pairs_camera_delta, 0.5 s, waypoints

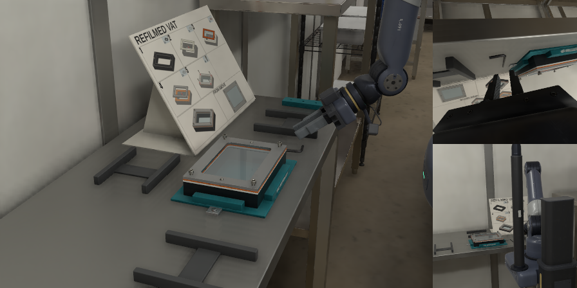R 191 -31 1236, -82 52 24, 0 42 -91, 22. Base. Camera 1382, -1 -91 -40

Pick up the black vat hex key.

position x=-13 y=+10 z=+3 grip=-4 | base forward=+0 left=-1 turn_left=+0.0
